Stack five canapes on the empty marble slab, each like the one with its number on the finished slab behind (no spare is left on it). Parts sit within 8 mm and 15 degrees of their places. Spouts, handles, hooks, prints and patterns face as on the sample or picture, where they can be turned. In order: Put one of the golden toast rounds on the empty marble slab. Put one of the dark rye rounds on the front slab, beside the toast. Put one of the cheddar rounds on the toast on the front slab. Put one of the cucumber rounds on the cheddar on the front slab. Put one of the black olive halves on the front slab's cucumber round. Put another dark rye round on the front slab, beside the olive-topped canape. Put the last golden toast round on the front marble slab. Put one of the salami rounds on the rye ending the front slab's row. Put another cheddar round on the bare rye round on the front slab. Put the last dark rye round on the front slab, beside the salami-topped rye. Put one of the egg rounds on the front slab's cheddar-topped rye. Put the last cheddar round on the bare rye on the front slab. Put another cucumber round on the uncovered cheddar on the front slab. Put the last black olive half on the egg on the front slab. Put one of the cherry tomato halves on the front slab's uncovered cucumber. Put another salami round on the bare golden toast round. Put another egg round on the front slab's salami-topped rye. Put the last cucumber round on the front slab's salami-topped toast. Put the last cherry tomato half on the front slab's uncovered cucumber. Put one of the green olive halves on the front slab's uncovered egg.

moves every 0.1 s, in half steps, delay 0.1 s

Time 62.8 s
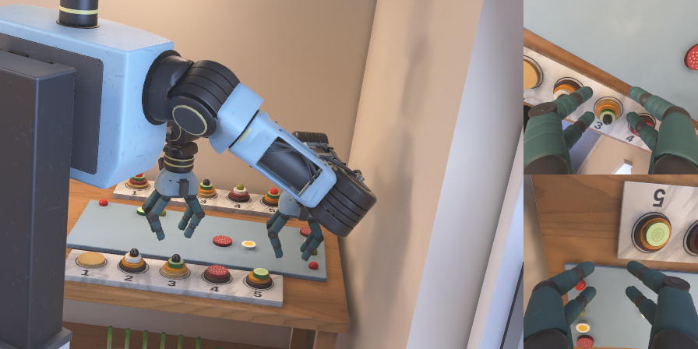C521 R543686635499600499401499490038t519473631i519527631m481528631r481472631e546627560 L480682634499600500587501549043t519530631i519471631m481471631r481529631e412619665

R556538567501462497500 L579514585502456499500
R536528542501474497500 L579520585501456497500
L576528581501456497500
R503504503 L566538572501456497500
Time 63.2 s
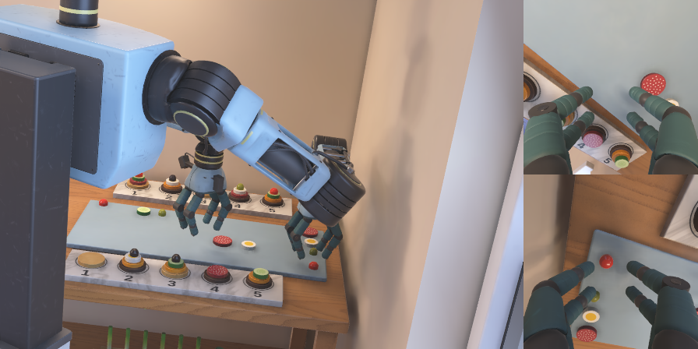C521 R552692645499600499404499471038t519473631i519527631m481528631r481472631e544627570 L494685649499600499571501570043t519530631i519471631m481470631r481529631e421618659

L554546557504458499500
L532536537504470499500
hold
R496498499 L502506506
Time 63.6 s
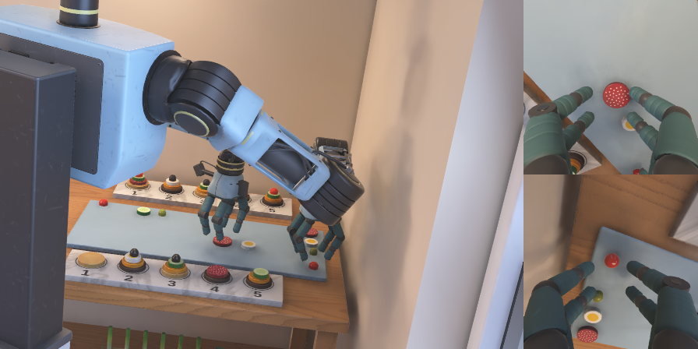C521 R552692645500600500405500470038t519473631i519527631m481528631r481472631e544627570 L503691658499600499555501583043t519530631i519471631m481470631r481529631e429618652

hold
hold
hold
hold
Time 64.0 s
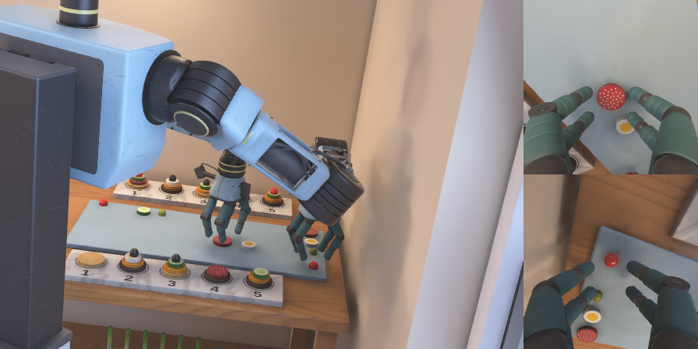C521 R552692646500600500405500470038t519473631i519527631m481528631r481472631e544628570 L503692659499600500554500584043t519530631i519471631m481470631r481529631e429618651

R497516499t500505500i500494500m500494500r500506500 L497514499t500494500i500505500m500506500r500494500
R497530499t500511500i500488500m500488500r500512500 L496530501t500499500i500502500m500502500r500498500
R497530499t500511501m500488500 L496530501t500498500i500504500m500504500r500496500
R497520499t500502500i500496499m500496499r500504499 L496520499t500495500i500504500m500505500r500495500
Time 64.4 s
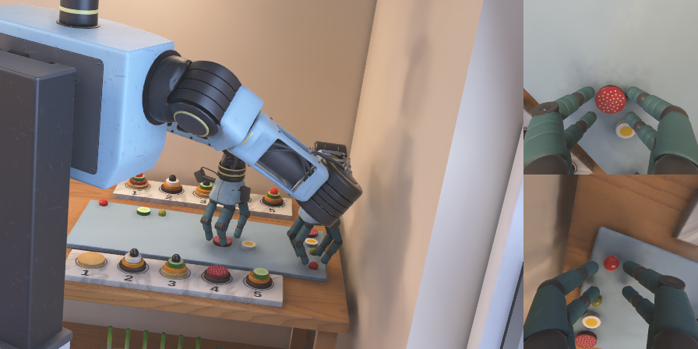C521 R552696645500600500405500470020t519482631i519518631m481519631r481481631e543629570 L504696659499600500554500584038t519527631i519473631m481473631r481526631e430620649

Rt500503500i500497500m500497500r500504500 Lt500495500i500504500
Rt500502499i500496499m500497499r500503499 Lt500495500i500504500m500505500r500496500
Lt500495500i500504500m500505500r500496500
Li500504500
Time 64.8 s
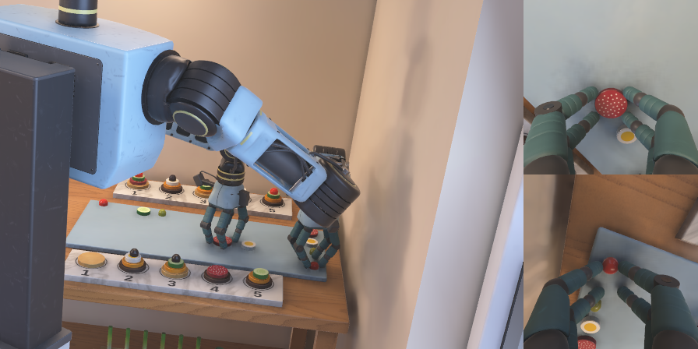C521 R552697645500600500405500470016t519483631i519516631m481515630r481485630e543629571 L503697659500600500554500584027t519521631i519478631m481478631r481521631e431620649

Lm500504499r500496499
Lt500499499
L497498499t500498499i500503499m500504499r500496499
L496490499500502500500
R497496499 L492474496500516500500
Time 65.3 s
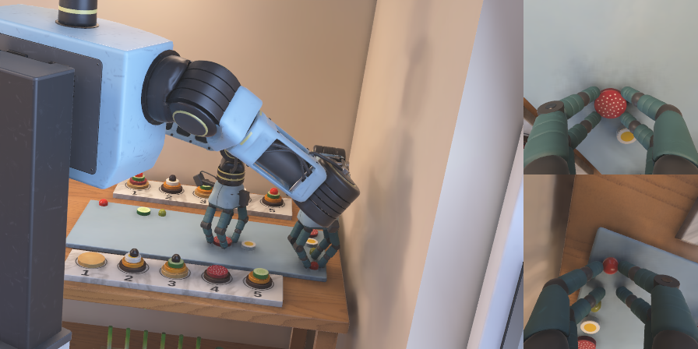C521 R552697645500600500405500470016t519484630i519516631m481514630r481485630e542629571 L503697659500600500554500584024t519520631i519479631m481480631r481520631e431620649

R497488497 L487460492500532500500
R491470493502502499500 L479454488500542500500r500498500
R482450485502506499500i500497499 L471456483500546500500
R465438472502510499500 L463458479500548500500
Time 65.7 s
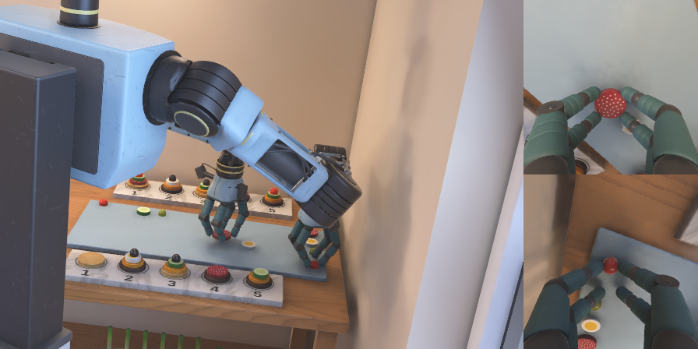C521 R552695645500600500404500470016t519484630i519516631m481514630r481485630e543628570 L502692658500600501565500576024t519519631i519480631m481480631r481519631e427618653

R449438459500512500500 L460464476500548500500r500497499
R436448446500512500500 L458468477498548501500
R428460441498512501500 L457474475498548501500
R422476436498512501500 L457478475498548501500
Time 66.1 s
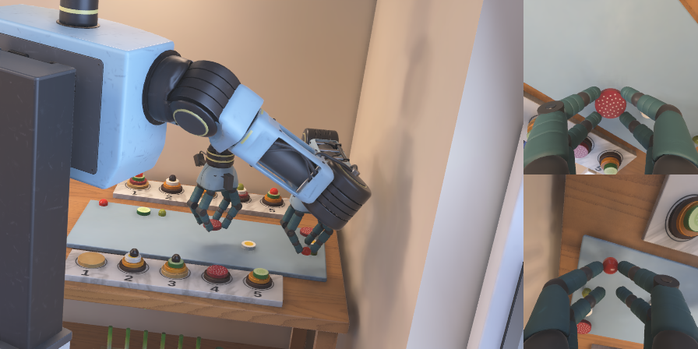C521 R545685639501600501403501476016t519484630i519516631m481514630r481485630e546626562 L496685654500600501584499554023t519519630i519480630m481480631r481519631e421616660

R422488434499514503500 L455480474500548500500
R421506433499514503500 L453482474500548500500
R424520436499512503500 L452484472500548500500
R440532449498512501500 L452486472499548503500
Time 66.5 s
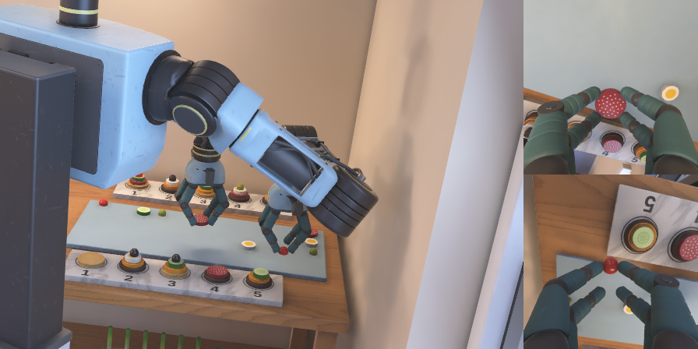C521 R530683627500600501401501485016t519484630i519516631m481514630r481485630e547625551 L488681649501600501597499524023t519519630i519480630m481480631r481519631e413615666

R458538466498510501500 L454488472499548503500
R477532483 L454490472499548503500
R488522491 L452492472500548500500
L452494472500548500500
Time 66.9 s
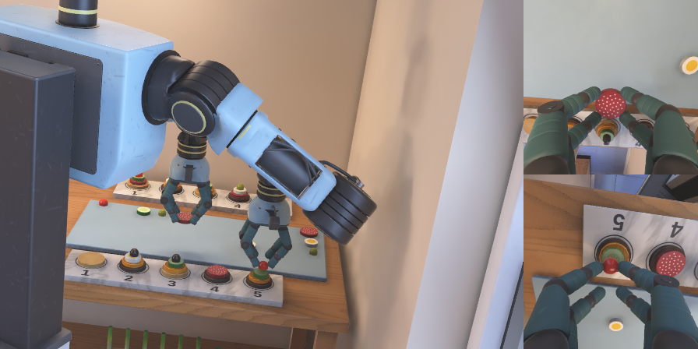C521 R524689622500600500400500490016t519484630i519516631m481514630r481485630e546627549 L481680645500600501600500499023t519519630i519480630m481480631r481519631e409613668

R497504497 L451494471500548500500
L451496471498548501500
R497500499 L451496471498546501500
L452498472499546503500
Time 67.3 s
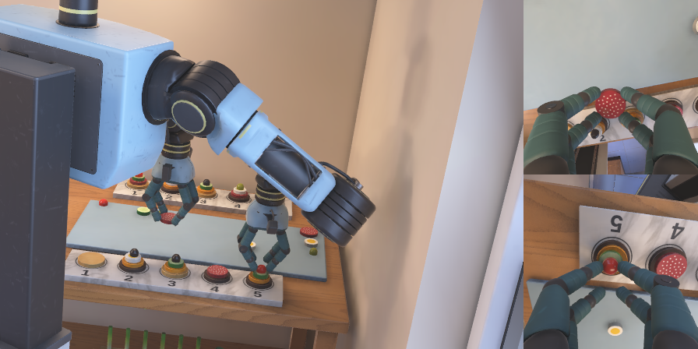C521 R524690621500600500400500490016t519484630i519516631m481514630r481485630e546627548 L472679640501600500594499467023t519519630i519480630m481480631r481519631e402612671

L452500472501548502500
L452502472500548500500
L451502471500548500500
L451504471500548500500
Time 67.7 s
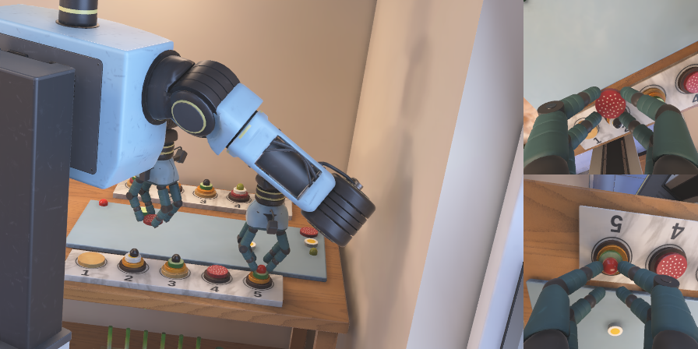C521 R524690621500600500400500490016t519484630i519516631m481514630r481485630e546627548 L465679636500600500583500445023t519519630i519480630m481480631r481519631e399611672

L451504471500548500500
L454506472498548501500t500499500
L454508472499548503500
L454510472501548502500
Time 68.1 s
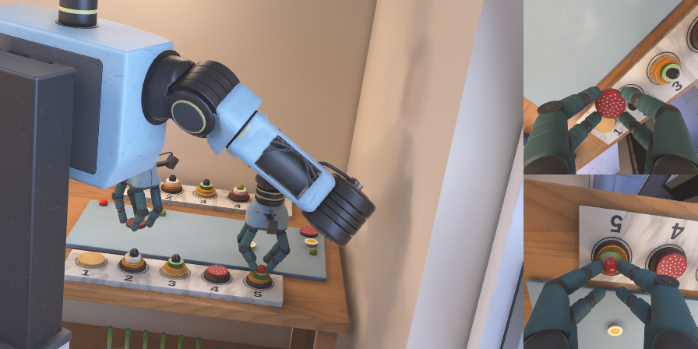C521 R523690621500600500400500490016t519484630i519516631m481514630r481485630e546627548 L456680630501600500561499421023t519519631i519480630m481480631r481519631e395610674

L454514472501546502500
L454516472500546500500
L455518474498548501500
L455520474498548501500
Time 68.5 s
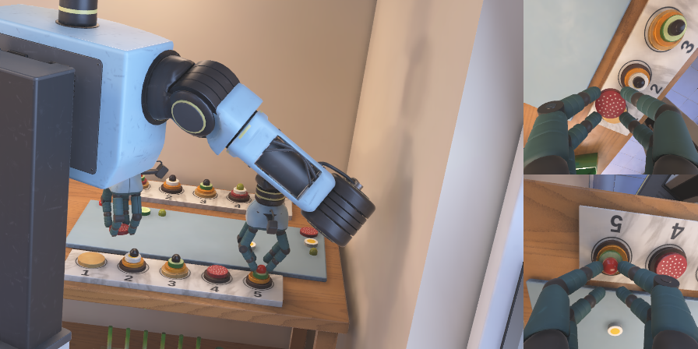C521 R524690621500600500400500490016t519484630i519516631m481514630r481485630e546627549 L450682626500600500540500408023t519519631i519480630m481480631r481519631e393609674

L457524475500548500500
L462528475500548500500
L465534479500548500500
L470540481500548500500
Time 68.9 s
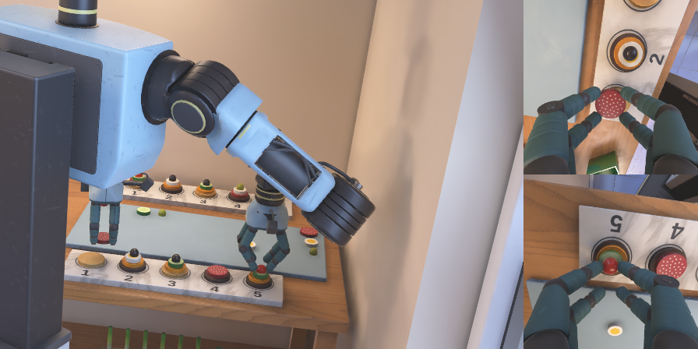C521 R523690621500600500400500490016t519484630i519516631m481514630r481485630e546627549 L442687621500600500508500400023t519519631i519480630m481480631r481519631e391610674

L476542485500544500500
L484534491500530500500
L492524496500516500500
hold
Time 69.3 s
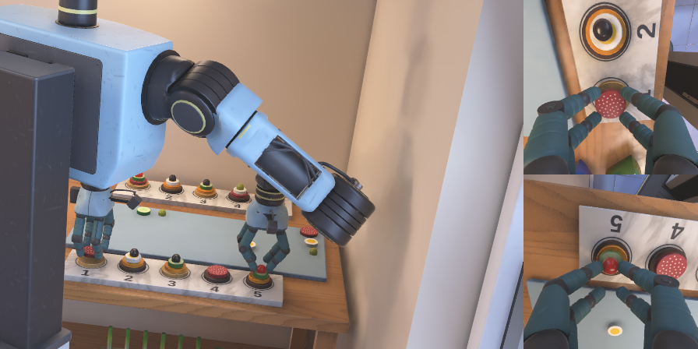C521 R523690621500600500400500490016t519484630i519516631m481514630r481485630e546627549 L438693619500600500485500401023t519519631i519480630m481480631r481519631e392611674

hold
L497500499
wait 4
R496500499
hold
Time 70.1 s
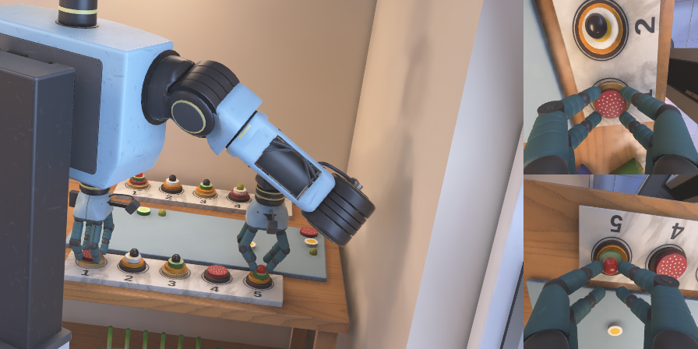C521 R523690621500600500400500490016t519484630i519516631m481514630r481485630e546627549 L438694619500600500484500401023t519519631i519480630m481480631r481519630e392612673

hold
hold
R497498499t500501500 Lm500502500r500498500
R497496499i500499500 L497496499i500501500m500501500r500499500
R497488499t500499500i500501500m500501500r500499500 L497490499t500501500i500499500m500499500r500501500
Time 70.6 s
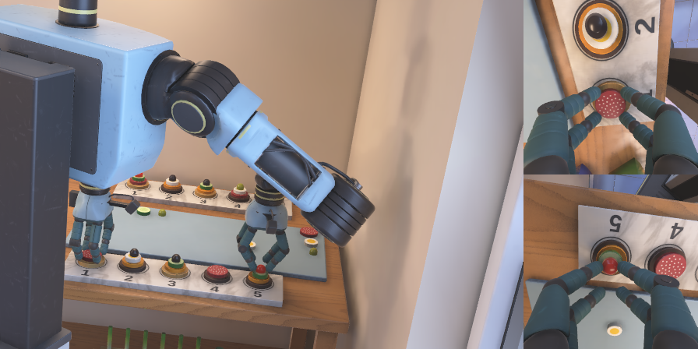C521 R523690621500600500400500490016t519483631i519516631m481514630r481485630e546627549 L438694619500600500484500401023t519519631i519480630m481480631r481519631e392612674

R499480503t500497500i500503500m500504500r500496500 L499480503t500504500i500496500m500497500r500503500
R498470518t500495500i500505500m500506500r500494500 L502472518t500506500i500494500m500495500r500505500
R494466538500502500500t500488500i500513500m500513501r500487501 L507466538500498500500t500509500i500491500m500491500r500510500
R491470569500510500500m500512501r500488501 L512470564500486500500t500508500
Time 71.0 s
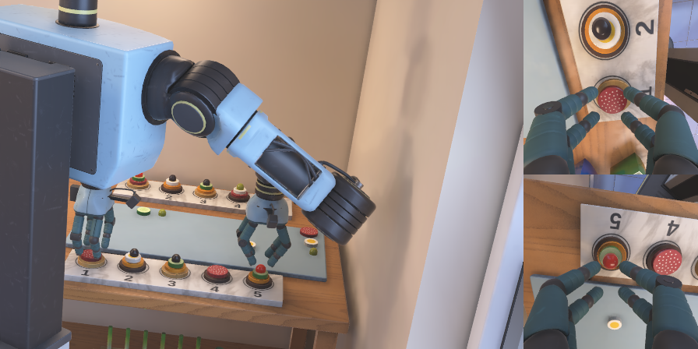C521 R523686623500600500400500490024t519479631i519519631m481519630r481481630e546627549 L439691621500600500484500401032t519524631i519476631m481477631r481523631e391610674

R489482593500518500500i500509500m500509501 L517478583500472500500
R485494607500524500500t500497500m500505500 L519486595500462500500m500497500
R484506612502526499500m500503500 L520492599500458500500
R486514611502528499500 L520494599500456500500
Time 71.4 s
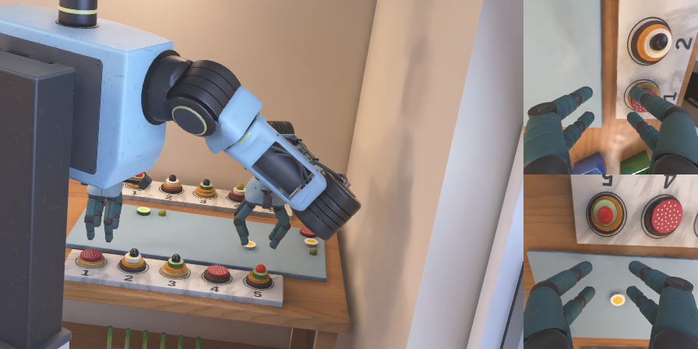C521 R522684639499600499400499501044t519470631i519530631m481529631r481471631e542631563 L442687635500600500500500400044t519530631i519470631m481470631r481530631e385604676

R487524607502528499500r500499500 L520498597500456500500
R487536596501526497500 L520500599502458499500
R489544578501524497500 L520502599502458499500
R492534549 L520504599502458499500e498496501
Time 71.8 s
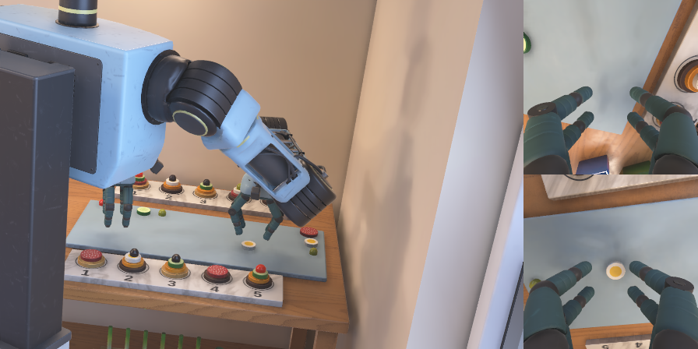C521 R519690658500600499402500518044t519470631i519530631m481530631r481470631e532634583 L446687655500600499529499404044t519531631i519470631m481470631r481530631e379602676

R497520522 L521506596502456499500e507494502
L521508596502456499500e511502500
L521512594502458499500e517504500
L519520591502458499500e523514498
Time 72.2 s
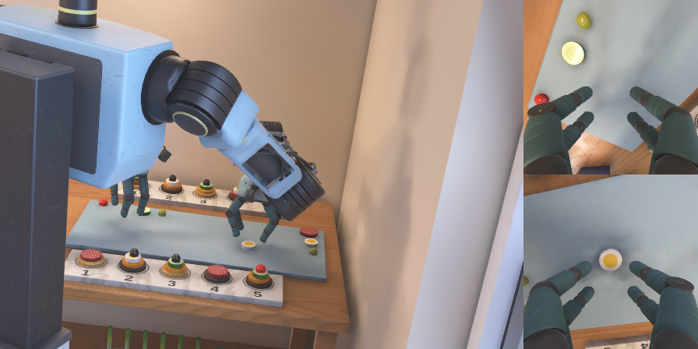C521 R519692661500600499402500521044t519470631i519530631m481530631r481470631e530635586 L449688670500600499550499413044t519531631i519470631m481470631r481530631e380602676

L519526583502460499500
L511522555502472499500
L505512526
L500502506502496499500
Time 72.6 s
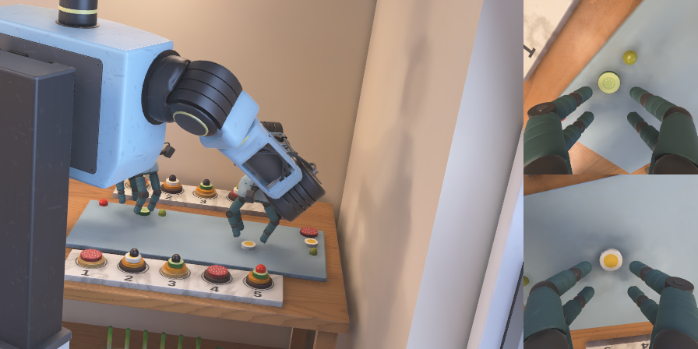C521 R519692662500600500402500521044t519470631i519530631m481530631r481470631e530635585 L452692683500600499567500426044t519531631i519470631m481470631r481530631e383604676

hold
hold
hold
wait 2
R499498498 L501498497
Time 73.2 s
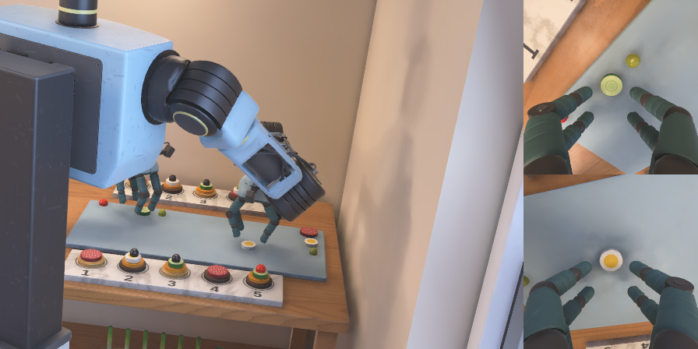C521 R519692661500600500402500521044t519470631i519530631m481530631r481470631e530635585 L452692683500600500567500426044t519531631i519470631m481470631r481530631e383604676

hold
hold
hold
R499516498t500506500i500494500m500495500r500505500 L499516498t500495500i500504500m500505500r500495500
R497530499t500510500i500490500 L499532498t500490500
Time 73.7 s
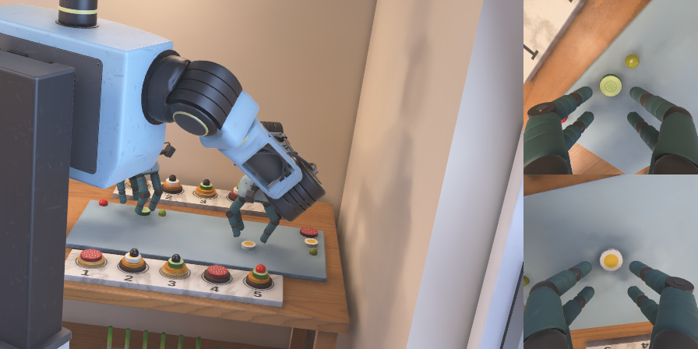C521 R519693661500600500402500521042t519471631i519529631m481530631r481471631e530635585 L453693683500600500567500426043t519530631i519471631m481470631r481529631e384605676

R497532497t500505500i500495500 L497532499t500496500i500504500m500505500
R497520497t500504500i500495500m500495500r500505500 L497522499t500496500i500504500m500505500r500495500
Rt500502500m500495500r500505500 Lt500497500i500504500m500505500r500495500
Li500504500
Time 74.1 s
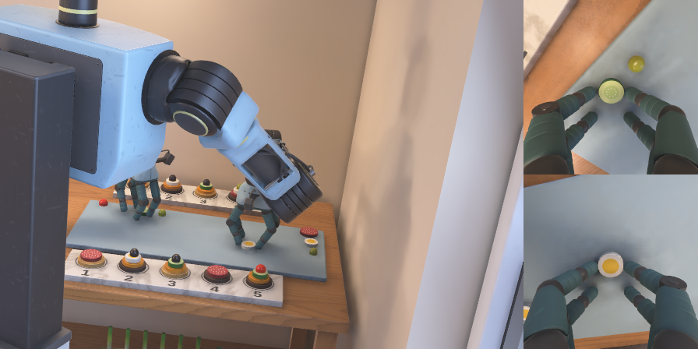C521 R519697662500600500402500521028t519478631i519522631m481524631r481477631e529636586 L453697683500600500567500426031t519522631i519476631m481476631r481524631e385607675

Ri500497499r500502499 Lt500500501i500500501m500501500r500499500
Rm500500499 Lt500499499i500503499m500503499r500497499
Rt500503499i500496499m500499499r500502499 Li500503499
Rm500498500 L499502498t500498499i500504499m500503499r500497499
R499496498 L499496496m500502500r500498500
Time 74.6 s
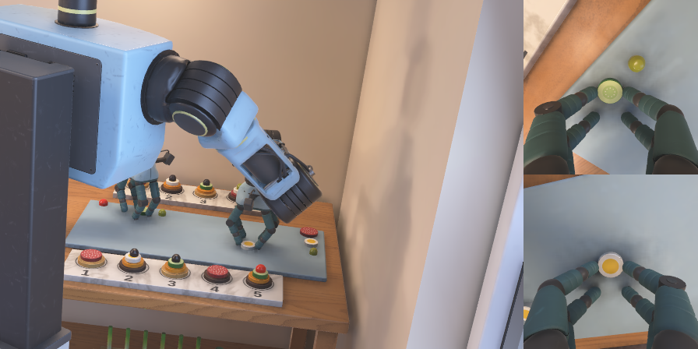C521 R519697661500600500402500521027t519478631i519522631m481522630r481479630e529636586 L452697683500600500567500426028t519521630i519477630m481478630r481521630e385607675

R499488496 L499488492500498500500t500498500i500503500m500502500
R495470487500502500500 L496472482500490500500
R491454474 L492458467500482500500
R482446449500504500500 L486450437500476500500
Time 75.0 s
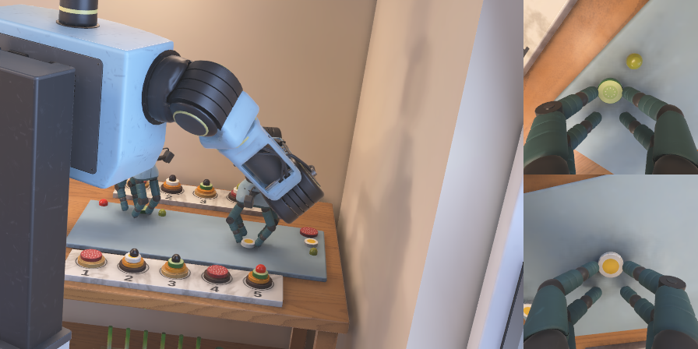C521 R518693660500600500402500522027t519479631i519522631m481520631r481480630e530635584 L452694681500600500571500429028t519521630i519477631m481481630r481520630e383605676

R472446427500504500500 L481452411500470500500
R465454408500504500500 L476458392500468500500
R462468399500504500500 L475468382500466500500
R461482395498504501500 L473478376498466501500
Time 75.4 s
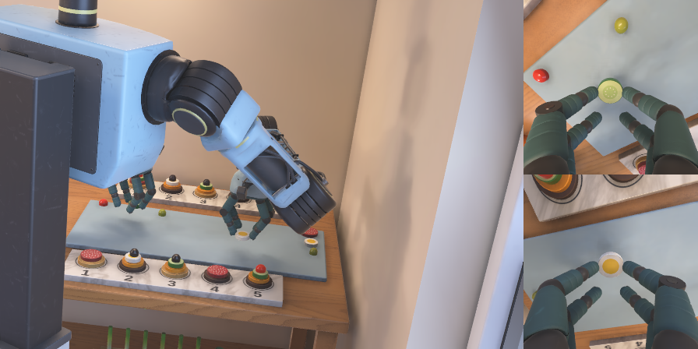C521 R514685648501600501403501524027t519479631i519522631m481520631r481480630e534636576 L449687667501600501581500441027t519521630i519477631m481481630r481519630e379603676

R461496395498504501500 L472484374498464501500
R459512396498504501500 L472492374498464501500e512516498
R461524401499504503500 L474496373498464501500
R468534422499504503500 L474504373498464501500
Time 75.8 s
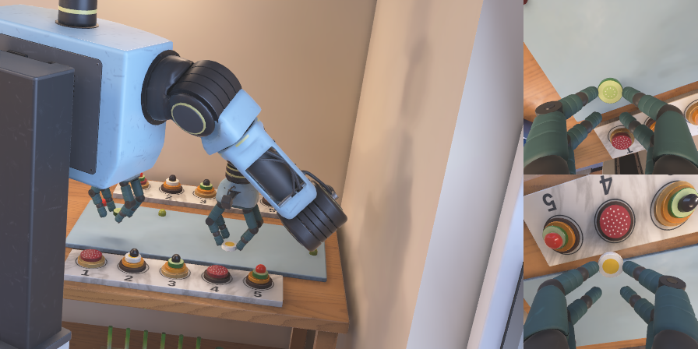C521 R507685631501600501404501526027t519479631i519522631m481520631r481480630e538637563 L445684646501600501591500460027t519521630i519477631m481481630r481519630e378605676

R479538446498504501500 L475508375498466501500
R487534471 L475518382498466501500
R493524487498502501500 L476524390498468501500
L479532412498470501500
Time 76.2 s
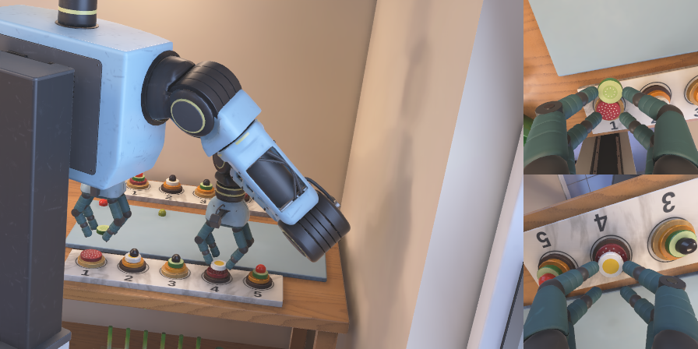C521 R504692622500600500404500528027t519479631i519522631m481520631r481480630e538638554 L440687623500600500598500481027t519521630i519477631m481481630r481519630e386614673

L484532438500474500500
L490528465500482500500
L494520483
hold
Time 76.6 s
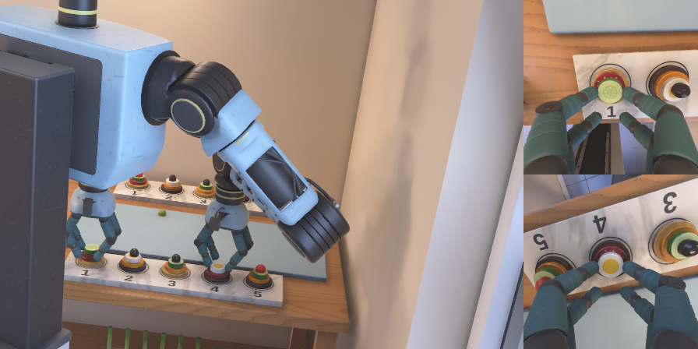C521 R504692622500600500404500529027t519479631i519522631m481520631r481480630e538638554 L438691615500600501600500493027t519521630i519477631m481481630r481519630e389621670

L499504498
hold
hold
R499498498t500501500i500498500 Lt500499500i500502500
R499496498t500499500i500499500 L497496499t500501500i500500501
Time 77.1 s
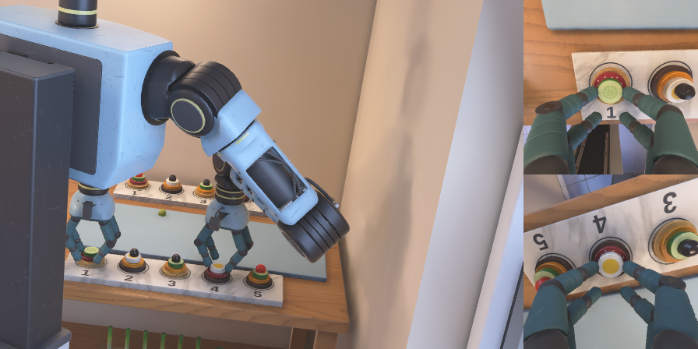C521 R504692622500600500404500529027t519479631i519522631m481520631r481480630e538638554 L438692614500600500600500494027t519521630i519477631m481481630r481519630e389622670

R499488498t500498500i500502500m500502500r500498500 L497488499t500502500i500498500m500498500r500502500
R500480500t500496500i500504500m500505500r500495500 L499480503t500504500i500496500m500495500r500505500
R512468509498500501500t500496500i500504500 L497472520t500504500i500495499m500495500r500505500
R529460522494500502500m500505500r500496500 L496470542i500497499m500495500r500505500
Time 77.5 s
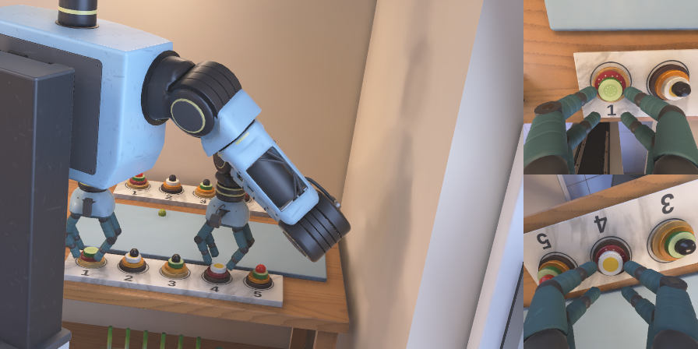C521 R504690622500600500404500529033t519476631i519524631m481523631r481477630e538637554 L438690615500600500600500494033t519524631i519475631m481478630r481522630e389621670

R556462539492508503500t500498500i500502500r500497501 L491472571500502500500t500502501i500499500m500496501r500504501
R581470556492516501500r500497501 L489480595500504500500
R601482568492522501500i500501500 L486486609500506500500t500501500e425442516
R609490574492526503500m500501500 L486492615500508500500m500499500r500501500e429444510
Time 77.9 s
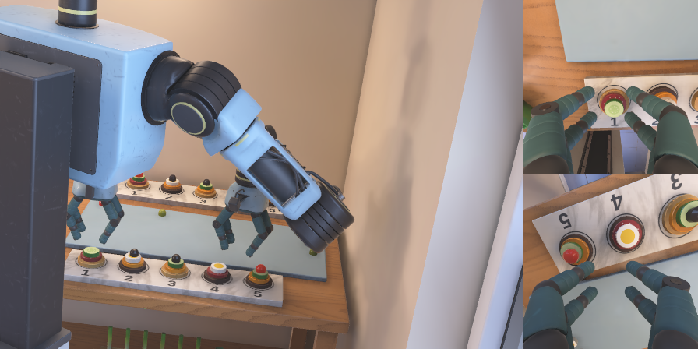C521 R515684629498600496406500534037t519473631i519527631m481527631r481474631e540635558 L437686627500600500600500492038t519527631i519473631m481474631r481527631e381614673

R612500575494526502500 L486496615500508500500m500499500
R613506574498526501500 L488500615502508499500
R612514575501526497500 L488502615502508499500
R611522573501526497500 L486506615502508499500
